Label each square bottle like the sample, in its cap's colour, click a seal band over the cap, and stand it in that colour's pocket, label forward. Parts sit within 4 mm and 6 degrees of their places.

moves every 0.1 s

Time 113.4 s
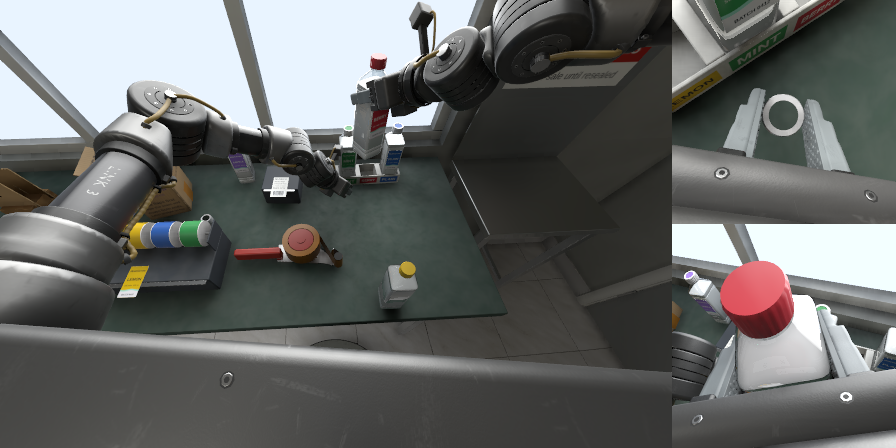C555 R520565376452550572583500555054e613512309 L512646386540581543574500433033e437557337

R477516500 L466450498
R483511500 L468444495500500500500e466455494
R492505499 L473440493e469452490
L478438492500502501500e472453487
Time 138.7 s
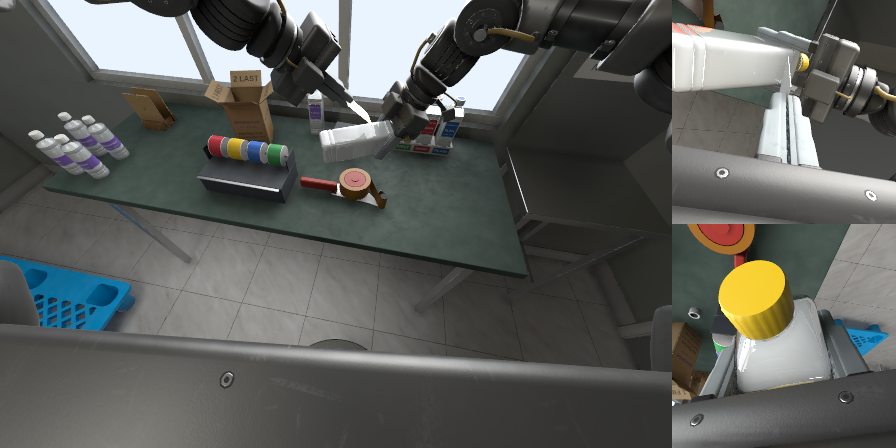C555 R529591367454589505518514403054e604524318 L512559359569568526569428508000e405509319

L509511500
L501504500501502499500
hold
hold
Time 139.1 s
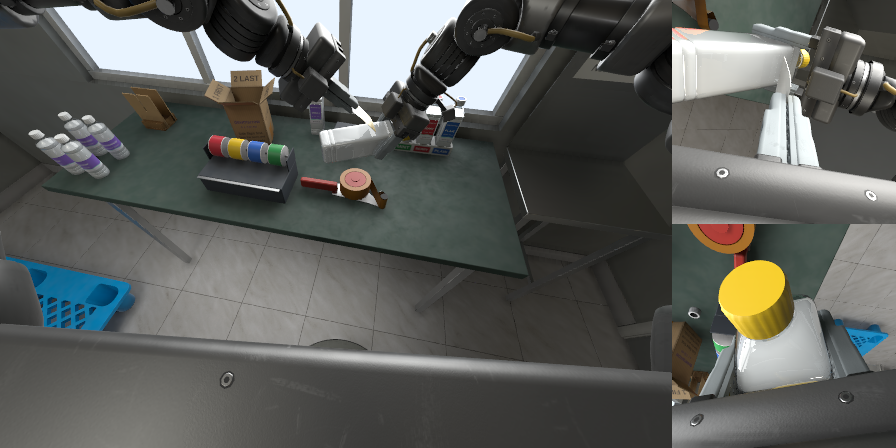C555 R529591367455589505518514403054e605524318 L514562359571566523568426502000e406513322

L500500499
B503500499
B512500496
B525500492
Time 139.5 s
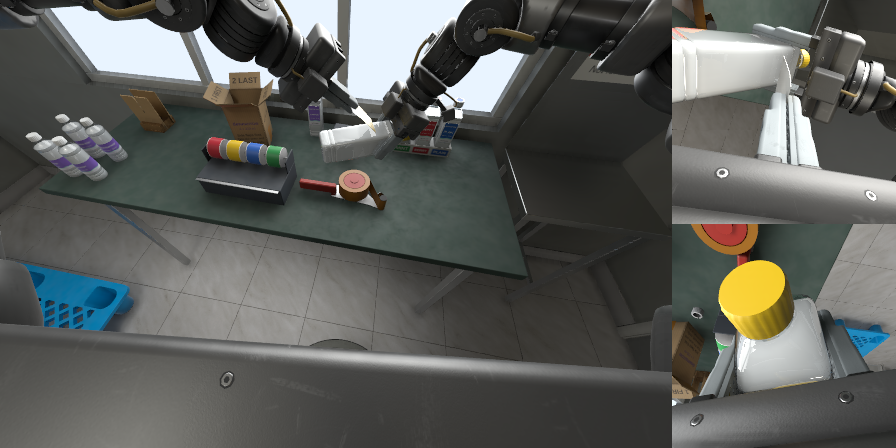C555 R529590367455589505518515403054e605524320 L514561360571566523567426502000e406513323

R501500503499500501500 B538500487
B548499484
B555499481
B559499481
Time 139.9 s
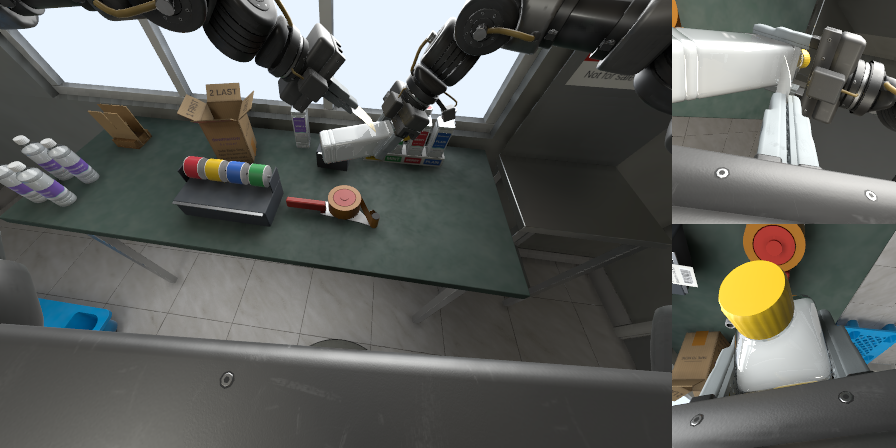C555 R529591366455589504518514403054e604524315 L514562359571566523568426502000e405513317

B560499481
B557499481
B551499483
B544499485
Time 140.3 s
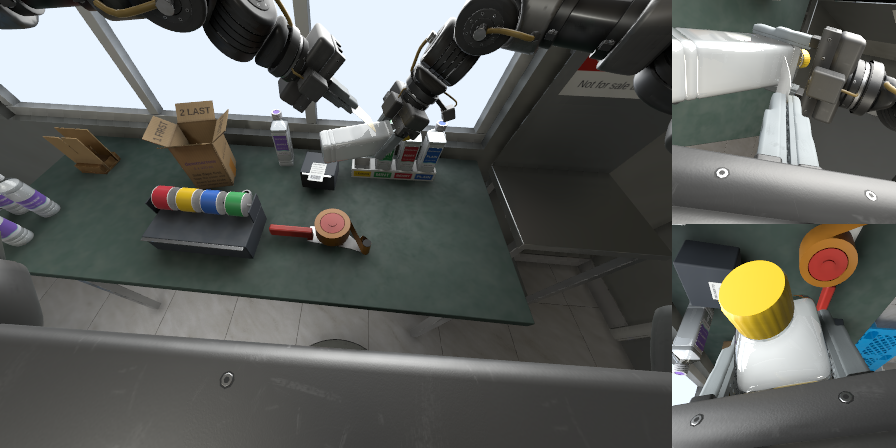C555 R529591366455589504518514403054e605524318 L514562359571566523568426502000e406513321

B533500489
B521500494
hold
hold
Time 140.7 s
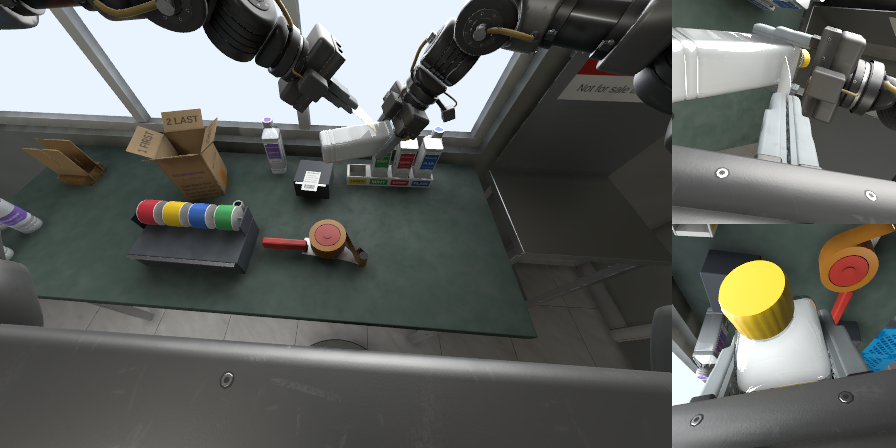C555 R529591366455589504518514403054e604524318 L514562359571566523568426503000e406513321

hold
hold
hold
hold
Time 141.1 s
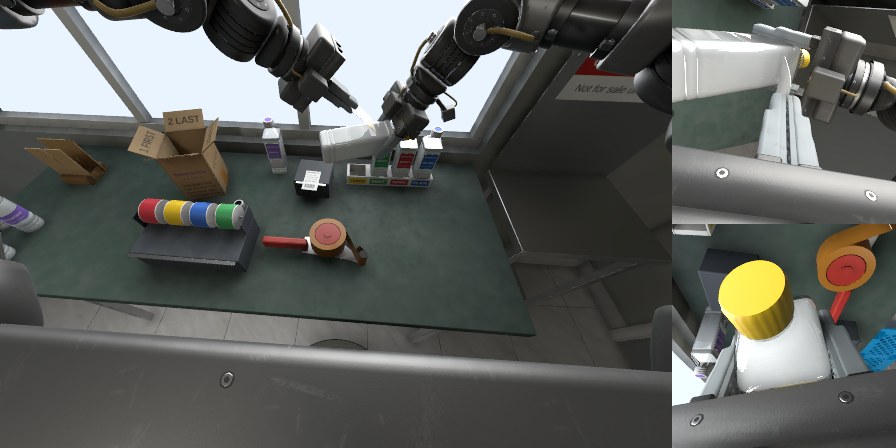C555 R529591367455589504518514403054e604524318 L514562359571566523568426502000e405513321

hold
hold
hold
hold
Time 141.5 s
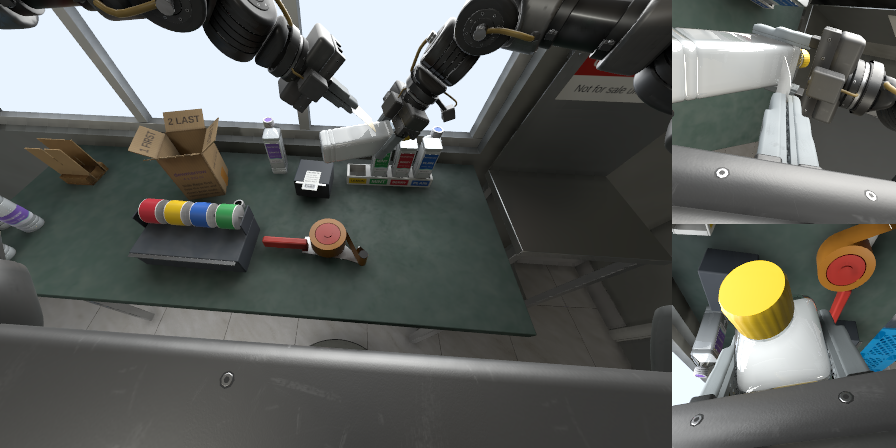C555 R529590367455589504518514403054e605524319 L514562359571566523568426502000e406513322

L501501501
L504508503500500502500
L507516503499500504500
L506518503499499506500
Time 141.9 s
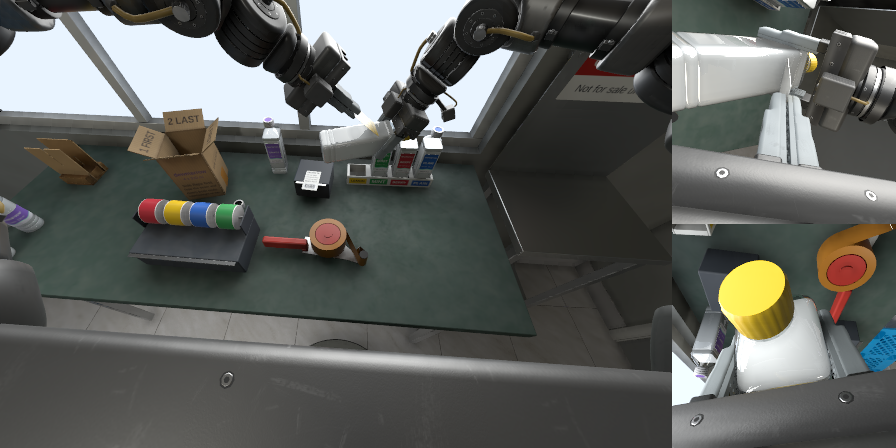C555 R529591367455589504518514403054e605524318 L516566360569569522570429503000e409513323

L503515503499499506500
L500511501499499507500
L498510500499499507500
L497510500499499506500
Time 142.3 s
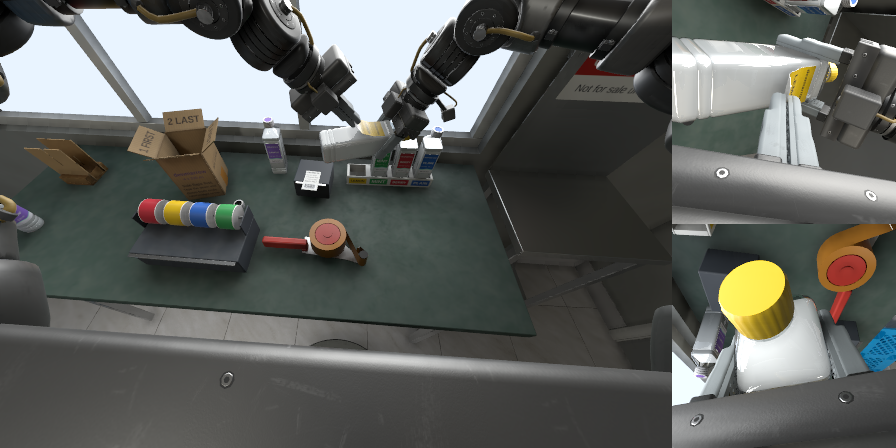C555 R529591367455589504518514403054e605524318 L516571361562576522577436505000e414512324

L498511501500499504500
L499511501
L499509501
L499505500500500500500
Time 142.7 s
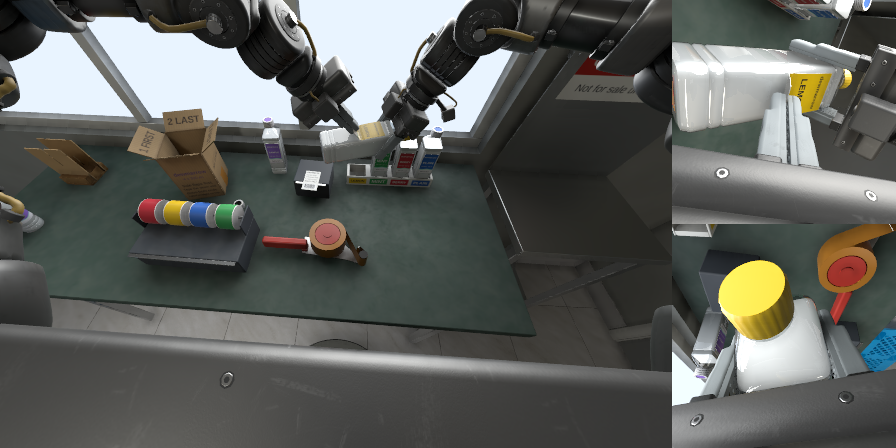C555 R529591367455589505518514403054e604524318 L515575362560577522578438506000e415513325

hold
hold
hold
hold
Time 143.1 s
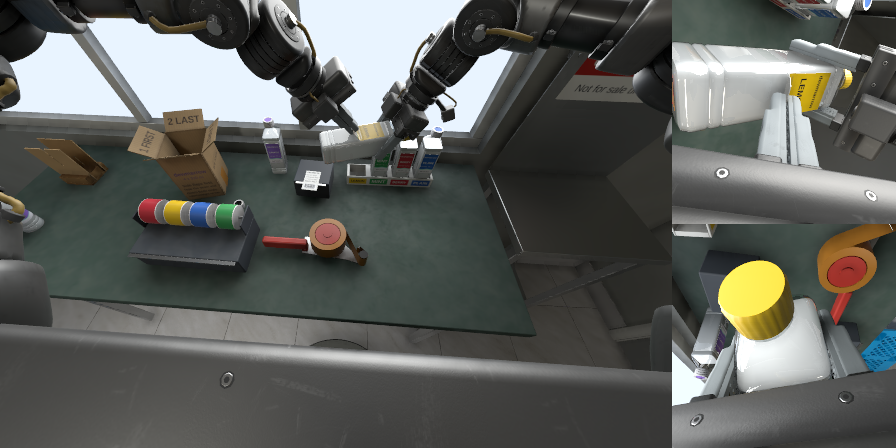C555 R529591367455589505518514403054e604524319 L515575362560577522578438506000e415513325

R500497499 L500500499500500500500
hold
hold
L500500499
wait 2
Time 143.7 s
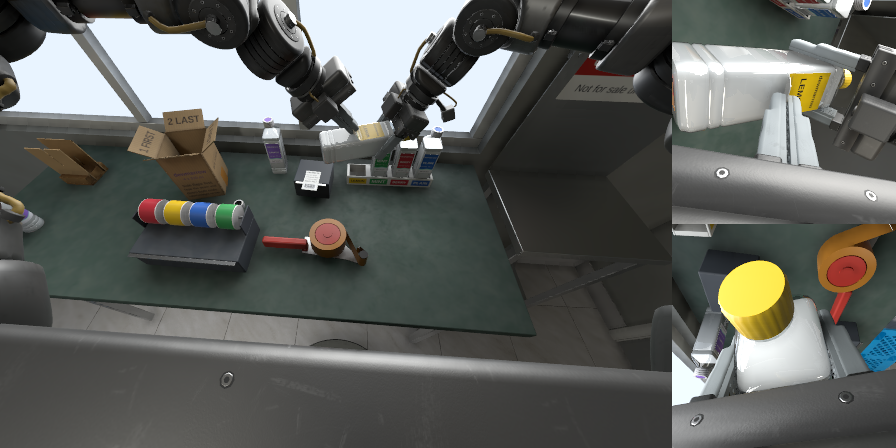C555 R529591367455589504518514403054e604524318 L515575362560577522578437506000e415513325

hold
hold
L500500499500500500512
hold
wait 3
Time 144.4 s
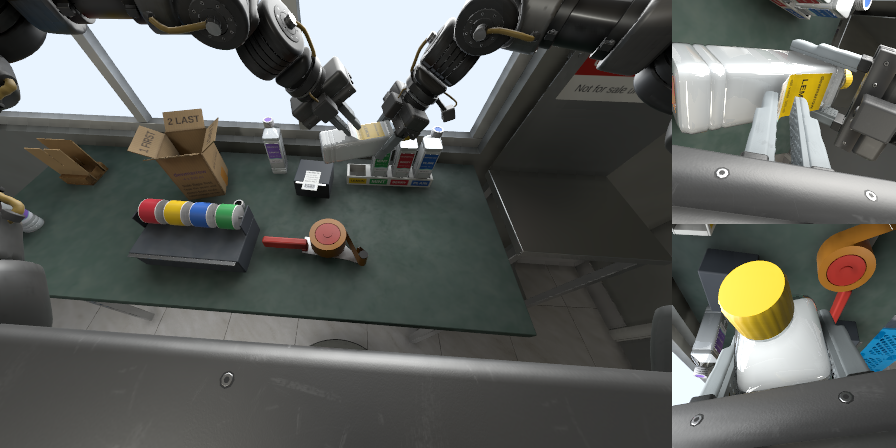C555 R529591367455589504518514403054e605524318 L515575362560577522578437506012e415513325

hold
hold
hold
hold
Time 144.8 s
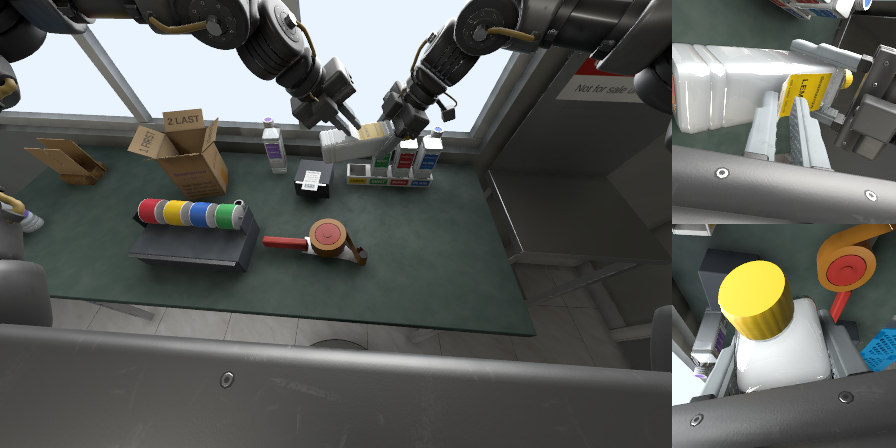C555 R529591367455589504518514403054e605524318 L515575362560577522578437506012e415513325

L497499499500500499500
L492499498501500498500
L489500498501501496500
L489499498501501495500
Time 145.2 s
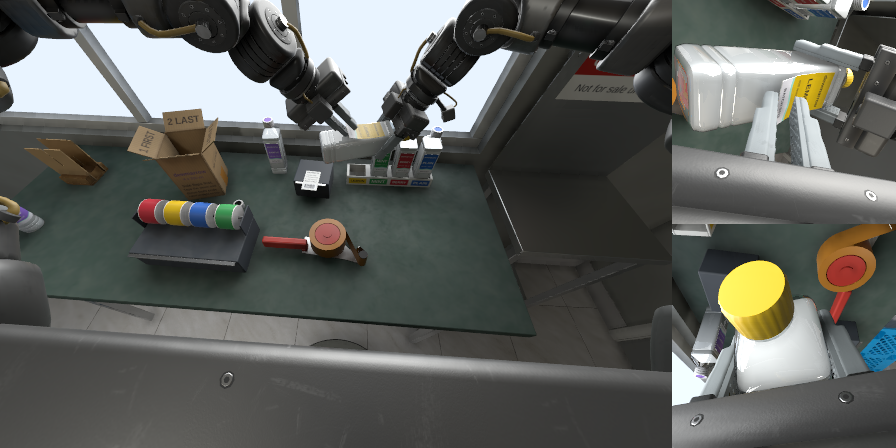C555 R529591367455589504518514403054e604524318 L513575361562575523576435505012e411515325

L491499498501501493500
L492499498502501492500
L493499498502501492500
L493498498501501493500
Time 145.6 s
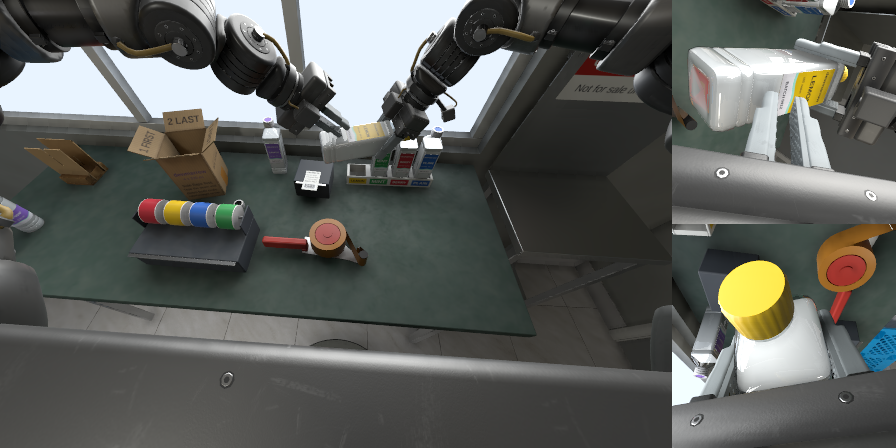C555 R529591367455589504518514403054e605524318 L510575361570568523569428502012e402521323

L494498498501501495500
hold
L500499499500500499500
L501499499500500499488
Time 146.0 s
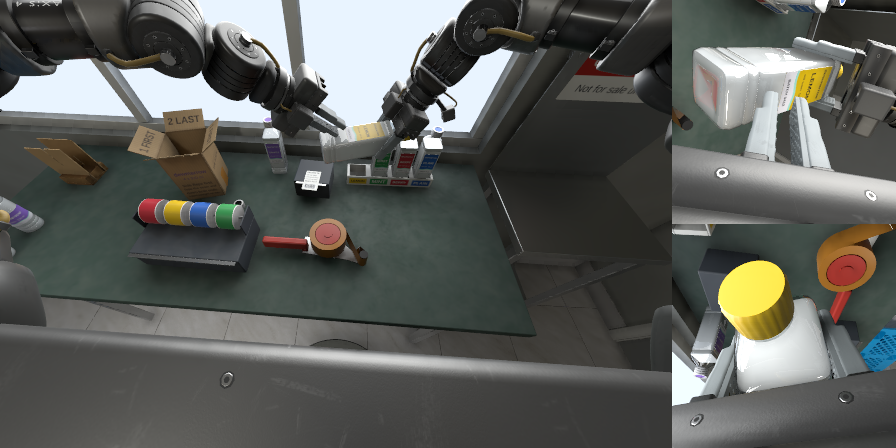C555 R529591367455589504518514403054e605524318 L508574360573564523566425501012e399523322

hold
L500500499500500500500
hold
hold
